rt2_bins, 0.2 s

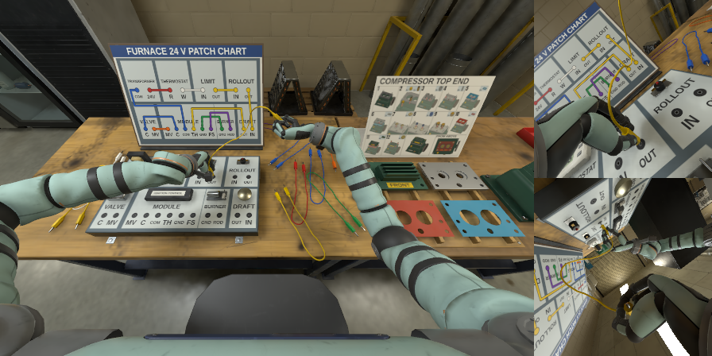R 582 -31 235, 81 56 14, -57 82 0, 0, tips 14 34 90, 17 41 91, 6 38 53. L 503 198 79, 14 -12 -98, -99 0 -14, 4, tips 14 -28 104, 20 -45 105, 6 -46 106. Base. Head 0 49. Camera 120 0 568, 58 0 -81, 0 -100 0

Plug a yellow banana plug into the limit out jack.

0 128 128 128 128 128 128 255 128 128 128 128 128 128 128 128 128 128 128 128 128 128 128 255 128 126 127 128 128 128 128 129 127 128 128 128 128 128
